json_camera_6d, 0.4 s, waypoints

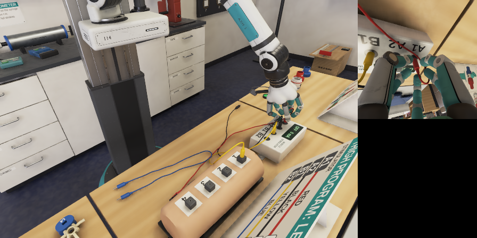R 412 -18 823, 44 72 55, 89 -41 -17, 32, tips 0 -28 148, 21 -6 147, 13 18 146, -13 18 147, -20 -6 147. Base. Camera 581, -6 -81 -58
{"arm": {"position": [0.412, -0.018, 0.823], "rotation": [-0.104, -0.563, 0.820, 0.894, -0.414, -0.171], "gripper": 0.032, "thumb": [0.000, -0.028, 0.148], "index": [0.021, -0.006, 0.147], "middle": [0.013, 0.018, 0.146], "ring": [-0.013, 0.018, 0.147], "little": [-0.020, -0.006, 0.147]}, "base": [0.000, 0.000, 0.000]}

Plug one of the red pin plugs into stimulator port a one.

{"arm": {"position": [0.410, -0.020, 0.821], "rotation": [-0.104, -0.572, 0.814, 0.911, -0.382, -0.152], "gripper": 0.029, "thumb": [0.000, -0.022, 0.147], "index": [0.021, -0.007, 0.147], "middle": [0.013, 0.018, 0.147], "ring": [-0.013, 0.019, 0.147], "little": [-0.021, -0.006, 0.147]}, "base": [0.000, 0.000, 0.000]}
